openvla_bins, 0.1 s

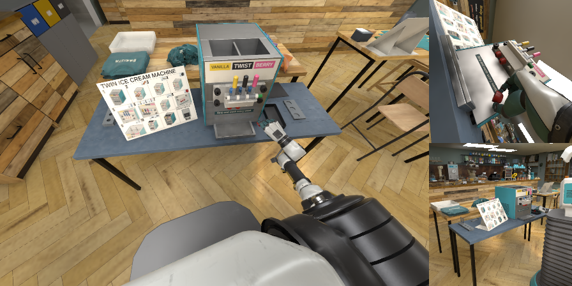R 251 -106 781, -32 -55 77, -65 -47 -60, 13, tips 15 28 124, 15 66 126, 6 45 62, -10 42 56, -22 41 51. Base. Head -20 52. Camera 1386, 2 -56 -83

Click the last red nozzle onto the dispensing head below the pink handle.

124 126 125 121 110 140 0 128 128 128 128 128 128 128 128 128 128 128 128 128 128 128 128 128 128 128 128
